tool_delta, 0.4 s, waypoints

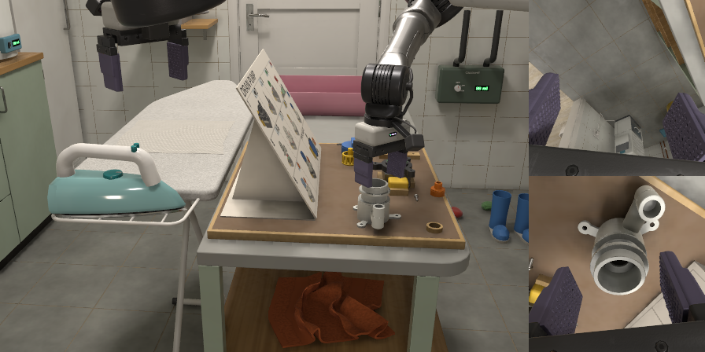R 214 408 1006, 0 100 0, -85 0 -53, 71. L -172 172 816, 0 100 0, 77 0 64, 94. Base. Camera 523, -1 38 93, 100 1 0

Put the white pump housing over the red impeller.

R489500552500500500500 L500500500 B500500500
